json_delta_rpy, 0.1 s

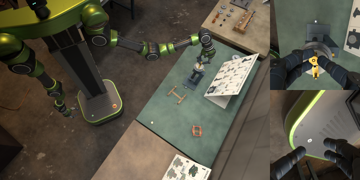R 100 -252 403, -4 54 -84, -72 57 40, 29, tips 0 -24 145, 12 23 147, -12 23 146. L 378 852 1023, 0 0 -100, 88 47 0, 5, tips 0 12 145, 12 -10 147, -12 -11 147. Base. Camera 788 142 2042, -37 15 -92, 41 91 -2

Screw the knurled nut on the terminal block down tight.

{"left": {"position": {"x": 1.0, "y": -1.7, "z": 1.0}, "rotation": {"roll": -0.4, "pitch": -0.2, "yaw": -9.4}, "grip": 0.00, "thumb": {"thumb_x": 0.0, "thumb_y": -1.3, "thumb_z": 0.0}, "middle": {"middle_x": 0.0, "middle_y": 1.7, "middle_z": -0.6}}}
